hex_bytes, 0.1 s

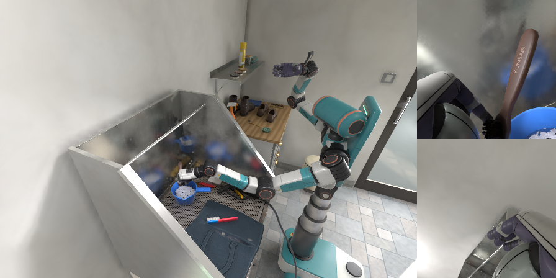R 405 253 1092, -49 -14 -86, -87 7 49, 93, tips 15 -10 122, 21 103 119, 4 105 123, -13 105 119, -28 101 98. L -168 834 845, -38 92 3, 92 39 -11, 3, tips 16 -30 122, 16 -63 122, 7 -33 70, -8 -29 64, -17 -32 56. Camera 1802, -1 54 84, 100 1 0

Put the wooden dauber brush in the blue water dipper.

80080080080080080000080080080080080080080080080080080080080080080080581E85A800800800FFF800800800800800800800800800800800800800800800
